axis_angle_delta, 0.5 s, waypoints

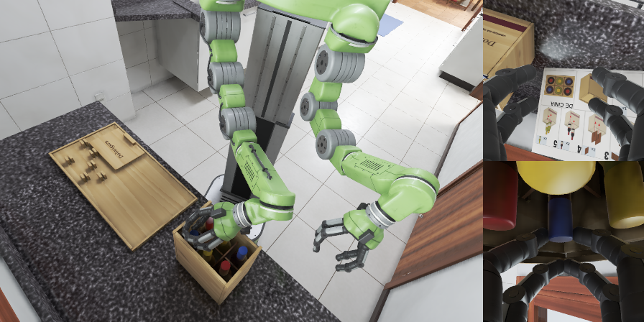R 637 -16 211, 32 -70 -64, 91 40 1, 20, tips 18 -20 146, 18 16 145, -18 5 145, -18 -5 144. L 561 337 254, 36 -30 -88, 21 95 -24, 54, tips 18 35 147, 18 -34 147, -18 -35 147, -18 36 147. Base. Camera 890 113 874, -63 -11 -77, -34 93 15

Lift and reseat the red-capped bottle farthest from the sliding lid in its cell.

right position: 0.0 0.0 -0.2; rotation: 0.36 0.93 -0.02 0.8; gripper: 3.6; thumb: 0.0 -0.7 0.1; index: 0.0 0.9 0.1; middle: 0.0 -3.0 -2.0; ring: 0.0 3.0 -1.9
left position: 0.1 0.0 0.0; rotation: -0.38 -0.86 0.33 0.3; gripper: 5.4; thumb: 0.0 0.0 0.0; middle: 0.0 0.0 0.0; ring: 0.0 0.1 0.0
base: 0.0 0.0 0.0
